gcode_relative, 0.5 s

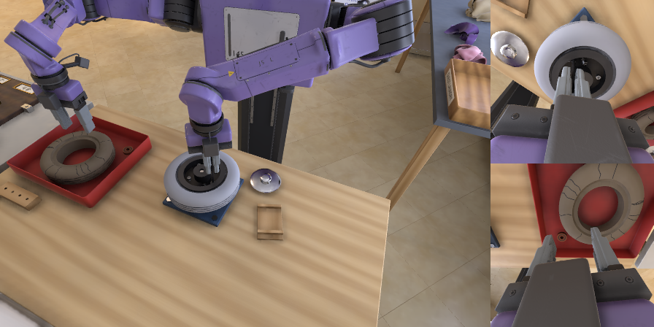R 430 -420 171, 0 0 -100, 0 -100 0, 56. L 464 -47 141, 0 0 -100, 41 -91 0, 8. Base. Camera 888 120 637, -67 -13 -73, -21 98 2

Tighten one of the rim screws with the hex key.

T2 G91 G1 X-2.7 Y1.7 Z-0.1 A0.0 B0.0 C3.2 S0.0
